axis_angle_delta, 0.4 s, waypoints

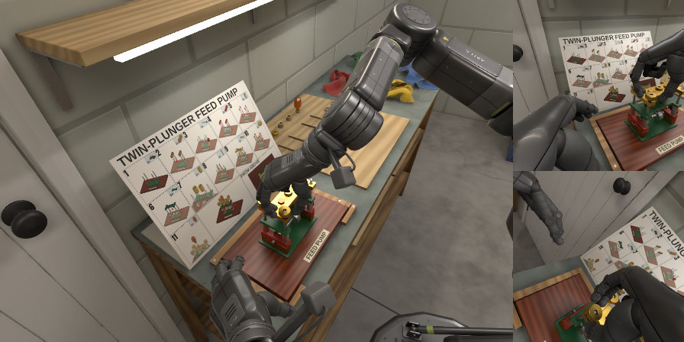R 516 -18 165, 0 -1 -100, 99 17 0, 28, tips 15 25 125, 24 68 125, 6 68 125, -10 40 66, -21 39 60. L 519 139 152, -13 -60 -79, -89 43 -18, 96, tips 15 12 123, 21 -106 124, 4 -106 125, -13 -107 122, -28 -104 102. Base. Camera 426 362 610, 26 -71 -65, -96 -28 -8

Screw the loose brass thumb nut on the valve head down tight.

right position: 0.0 0.0 0.0; rotation: 0.02 0.01 1.00 45.6; gripper: 2.8; thumb: 0.0 0.0 0.0; index: 0.0 -0.1 0.0; middle: 0.0 0.0 0.0; ring: 0.0 0.0 0.0; little: 0.0 0.0 0.0
left position: 0.0 0.0 0.0
base: 0.0 0.0 0.0
